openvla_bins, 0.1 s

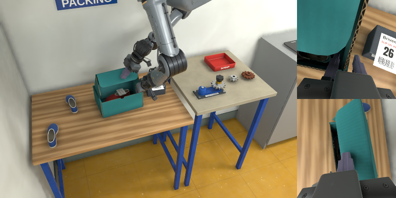R -138 -127 1438, -54 64 54, -40 -76 51, 0. L -49 -54 1550, -29 21 93, 89 -30 34, 34. Base. Camera 1083, 0 -76 -65

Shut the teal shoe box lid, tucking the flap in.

128 128 128 128 128 128 1 131 126 117 128 128 128 92 128 128 128
